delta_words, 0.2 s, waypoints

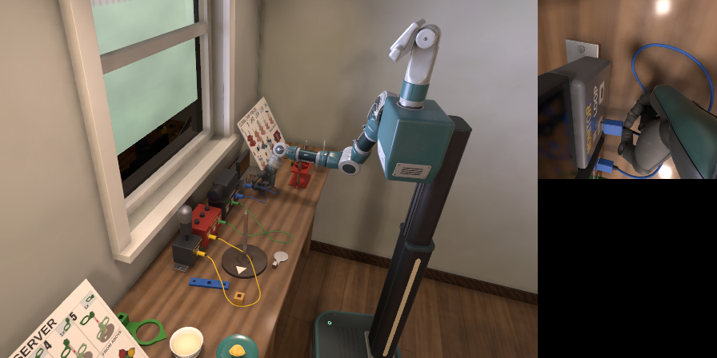R -22 962 1475, -72 34 -60, 20 93 30, 0, tips 17 37 106, 19 53 109, 7 45 65, -10 42 58, -22 41 53. Base. Camera 1006, 3 52 85, 100 -6 0

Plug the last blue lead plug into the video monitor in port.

R left 11 up 6 away 3 tipaway 0 open 1t501505498i501494497m500500500r500500500l500500500 B500500500
